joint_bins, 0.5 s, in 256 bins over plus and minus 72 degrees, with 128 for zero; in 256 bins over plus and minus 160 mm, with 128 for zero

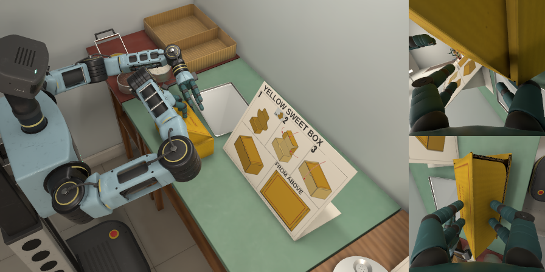R joints 106 20 -90 108 -99 91 90, 461 -5 153, 42 -2 -91, -90 4 -43, 44, tips 19 -30 131, 19 30 131, -19 30 131, -19 -30 131. L joints 65 29 -57 60 -54 76 90, 576 49 108, -9 -92 -39, 26 36 -90, 76, tips 19 46 131, 19 -45 131, -19 -45 131, -19 46 131. Torso joints 641. Base. Camera 96 -804 1065, 34 56 -76, 85 -52 0

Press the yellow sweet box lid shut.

126 129 124 135 120 126 135 99 128 128 128 128 128 128 128 128 128 128 128 128 128 128 128 128 128 128 128 172 128 128 128 128 128 128 128 128 128 128 128 128 128 128 128 128
